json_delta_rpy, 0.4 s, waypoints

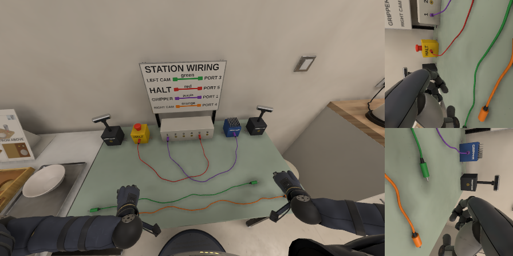R 321 -450 67, 12 -69 -71, 97 22 -5, 15, tips 17 25 107, 17 68 108, 6 43 74, -10 40 66, -22 39 59. L 312 264 69, 11 68 -72, -98 19 3, 16, tips 17 -26 106, 17 -69 108, 7 -44 74, -10 -41 66, -21 -39 60. Base. Camera 131 -7 662, 70 -6 -71, -8 -100 0

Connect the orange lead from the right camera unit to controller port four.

{"right": {"position": {"x": -34.6, "y": -15.3, "z": -35.8}, "rotation": {"roll": 2.6, "pitch": -2.5, "yaw": -11.5}, "thumb": {"thumb_x": -0.1, "thumb_y": -0.2, "thumb_z": 0.0}, "index": {"index_x": -0.4, "index_y": 0.0, "index_z": 0.0}, "middle": {"middle_x": 0.0, "middle_y": 0.3, "middle_z": -0.6}, "ring": {"ring_x": 0.0, "ring_y": -0.1, "ring_z": 0.0}, "little": {"little_x": 0.1, "little_y": 0.1, "little_z": 0.0}}, "left": {"position": {"x": -35.7, "y": 17.4, "z": -35.8}, "rotation": {"roll": -1.3, "pitch": -1.3, "yaw": 11.7}, "thumb": {"thumb_x": -0.1, "thumb_y": -0.7, "thumb_z": 0.0}, "index": {"index_x": 0.2, "index_y": 0.5, "index_z": -0.1}, "middle": {"middle_x": 0.0, "middle_y": 0.2, "middle_z": -0.8}, "ring": {"ring_x": 0.0, "ring_y": 0.0, "ring_z": -0.6}, "little": {"little_x": -0.2, "little_y": -0.5, "little_z": -0.4}}, "base": {"forward": 0.2, "left": 0.0, "turn_left": 0.0}}
